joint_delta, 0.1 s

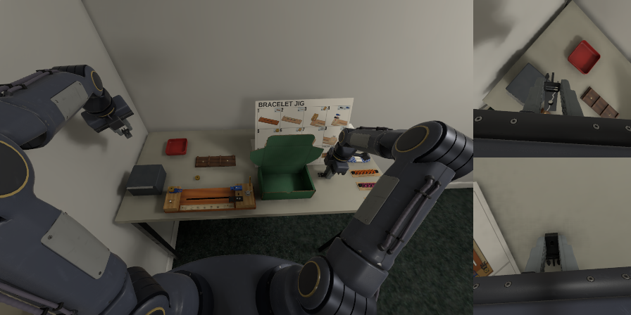R joints 28 41 1 81 -24 52 -95, 493 -442 15, -1 1 -100, -99 14 1, 18. L joints -33 18 -49 84 -8 56 -154, 532 349 285, 37 12 -92, 59 -80 14, 23. Torso joints 529. Base. Head -3 50. Camera 50 -5 689, 64 -3 -77, -5 -100 0

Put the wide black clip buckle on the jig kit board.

R499496501500501504500483 L500500500500500500500477
